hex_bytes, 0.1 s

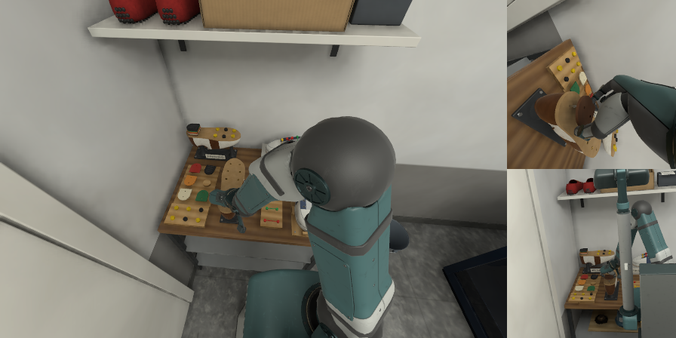R -106 648 394, 13 83 54, -97 0 23, 38, tips 15 10 124, 16 80 125, 6 45 62. Base. Head 5 50. Camera 813, 0 77 64, 100 0 0

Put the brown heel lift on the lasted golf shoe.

80380380D800800800C40800800800800800800800800800800800800800800
